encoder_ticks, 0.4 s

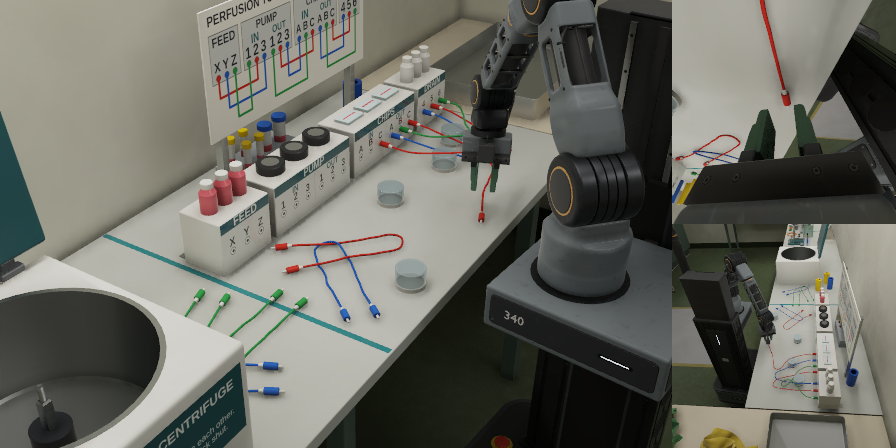R joints 127 31 115 7 44 -161, -156 -312 75, 17 9 -98, -48 88 0, 27. Torso joints 464. Base. Camera 1169 426 903, -65 -55 -53, -64 77 -2
3492,2403,3353,2124,2553,221,27,464,0,0,2048

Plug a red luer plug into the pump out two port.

3492,2411,3350,2123,2545,221,27,464,0,0,2048
